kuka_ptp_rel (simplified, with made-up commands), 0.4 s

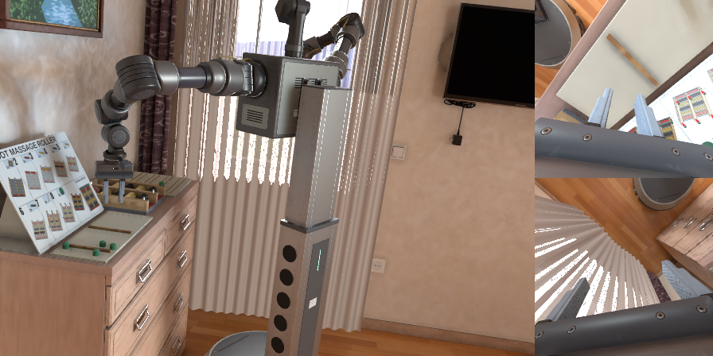R joints -12 132 2 133 -52 21 146, 344 -451 347, 0 0 -100, 0 100 0, 110. L joints 79 94 -110 114 -61 -11 81, 263 570 99, 0 -1 -100, 44 90 -1, 34. Torso joints 893. Base. Camera -1060 1475 601, 60 -76 -24, -76 -64 11

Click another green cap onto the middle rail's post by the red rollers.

R: PTP_REL {A1 -0.05, A2 0.05, A3 0.14, A4 0.01, A5 -0.03, A6 0.05, A7 0.10}
L: PTP_REL {A1 2.37, A2 11.41, A3 -3.85, A4 -6.55, A5 2.41, A6 4.37, A7 -17.32}
